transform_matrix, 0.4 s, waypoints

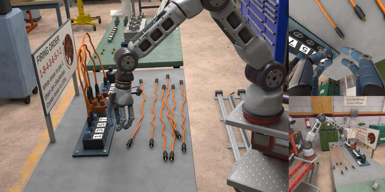R 819 -379 103, 21 -10 -97, 26 97 -4, 24, tips 18 -20 147, 18 20 146, -18 20 147, -18 -20 146. Base. Camera 1684 408 773, -72 -54 -43, -57 82 -8
matrix: -0.943 0.259 0.210 0.819 0.244 0.965 -0.096 -0.379 -0.227 -0.039 -0.973 0.103; gripper: 0.024; thumb: 0.018 -0.020 0.147; index: 0.018 0.020 0.146; middle: -0.018 0.020 0.147; ring: -0.018 -0.020 0.146
base: 0.000 0.000 0.000

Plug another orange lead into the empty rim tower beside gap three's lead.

matrix: -0.973 -0.227 0.033 0.815 -0.227 0.974 -0.015 -0.362 -0.029 -0.023 -0.999 0.101; gripper: 0.025
